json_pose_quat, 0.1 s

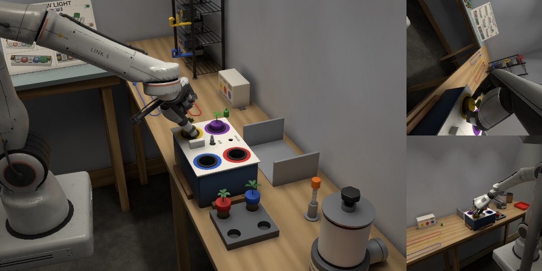R 489 141 139, 48 11 -87, -18 98 2, 18, tips 21 40 177, 22 95 178, 9 64 89, -14 60 79, -31 59 72. Base. Camera 303 -970 800, 17 83 -52, 97 -22 -3
{"arm": {"position": [0.489, 0.141, 0.139], "rotation": [0.255, -0.083, 0.963, 0.033], "gripper": 0.018, "thumb": [0.021, 0.040, 0.177], "index": [0.022, 0.095, 0.178], "middle": [0.009, 0.064, 0.089], "ring": [-0.014, 0.060, 0.079], "little": [-0.031, 0.059, 0.072]}, "base": [0.000, 0.000, 0.000]}

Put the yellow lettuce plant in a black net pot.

{"arm": {"position": [0.489, 0.141, 0.140], "thumb": [0.021, 0.039, 0.177], "index": [0.022, 0.096, 0.178], "middle": [0.010, 0.064, 0.089], "ring": [-0.014, 0.059, 0.079]}}
